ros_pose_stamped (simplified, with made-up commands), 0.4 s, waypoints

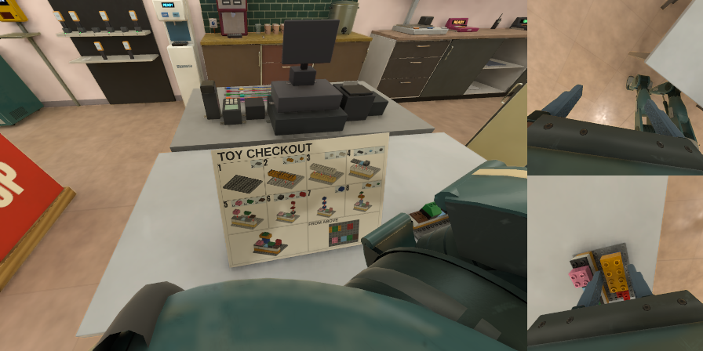R 57 -662 82, 0 1 -100, -98 20 0, 44. L 261 399 247, 0 0 -100, 0 -100 0, 110. Base. Head -29 45. Camera 101 -39 500, 62 -34 -70, -48 -88 0
right_pose: {position: {x: 0.0571, y: -0.6624, z: 0.0823}, orientation: {x: -0.632, y: 0.775, z: 0.004, w: 0.001}}
right_gripper: {position: 0.0445}
left_pose: {position: {x: 0.2612, y: 0.3994, z: 0.2467}, orientation: {x: -1.000, y: 0.000, z: -0.001, w: 0.002}}
left_gripper: {position: 0.1100}
base: {forward: 0.0000, left: 0.0000, turn_left: 0.000}
head: {pan: -0.499, tilt: 0.780}

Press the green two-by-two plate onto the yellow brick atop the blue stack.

right_pose: {position: {x: 0.0580, y: -0.6625, z: 0.0924}, orientation: {x: -0.632, y: 0.775, z: 0.003, w: 0.000}}
left_pose: {position: {x: 0.2613, y: 0.3996, z: 0.2467}, orientation: {x: -1.000, y: 0.000, z: -0.001, w: 0.001}}
base: {forward: -0.0001, left: 0.0000, turn_left: 0.000}
head: {pan: -0.497, tilt: 0.779}
